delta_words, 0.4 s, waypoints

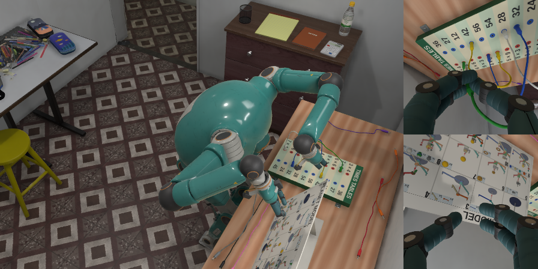R 267 1114 740, 50 87 -3, -1 5 100, 22, tips 0 -20 145, 12 19 146, -12 19 146. L 464 1219 1031, 44 82 37, -57 -6 82, 0, tips 0 7 144, 12 0 144, -12 -11 147. Base. Camera 2193, 0 72 69, 100 0 0

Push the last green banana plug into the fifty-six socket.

R up 1 tipaway 0 close 1t500501500i500500500m500501500 L left 6 down 98 away 22 tipaway 5 cw 11 tipleft 7t500489495i500506498m500514495 B500500500
